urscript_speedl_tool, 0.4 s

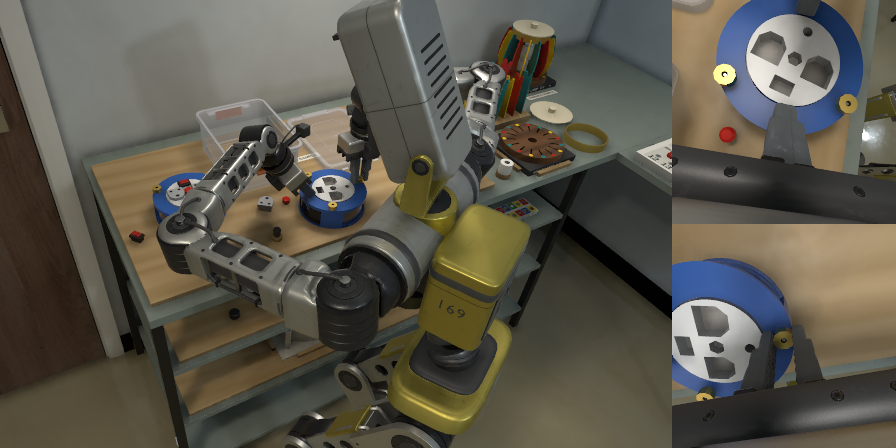R 113 802 1073, 1 100 0, 85 0 53, 18. L -4 802 1007, 50 81 30, 51 1 -86, 0. Base. Camera 1705, 5 66 75, 100 -7 0

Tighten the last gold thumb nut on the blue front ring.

speedl(in_tool([0.001, 0.000, 0.000, 0.00, -0.01, 1.16]), a=5) # right
rq_move(255) # right
speedl(in_tool([0.000, 0.000, 0.000, 0.00, 0.00, 0.00]), a=5) # left
rq_move(255) # left
set_base([0.000, 0.000, 0.000])
